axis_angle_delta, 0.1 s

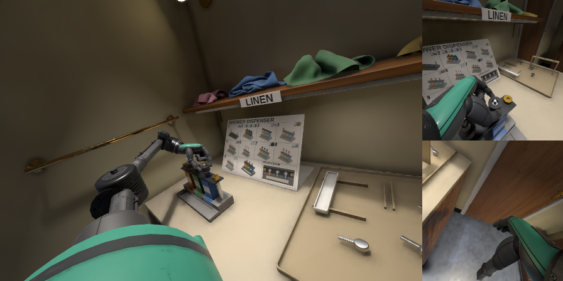R 448 -217 94, 0 0 -100, 100 1 0, 96, tips 15 -12 123, 21 106 124, 4 106 125, -13 107 122, -28 104 102. L 323 666 175, 4 -62 -78, -99 10 -13, 17, tips 16 -25 124, 15 -69 126, 6 -45 64, -10 -42 57, -21 -42 52. Base. Head 67 9. Camera 176 86 439, 32 91 -27, 88 -39 -27

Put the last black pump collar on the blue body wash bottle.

right position: 0.0 0.0 0.0
left position: 0.0 0.0 -0.6; rotation: 0.76 0.05 0.65 0.1; gripper: 0.2; thumb: 0.1 -0.7 -0.1; index: 0.1 0.7 -0.1; middle: 0.0 0.0 0.0; ring: 0.0 0.0 0.0; little: 0.0 0.0 0.0
base: 0.0 0.0 0.0
head: -0.1 0.0
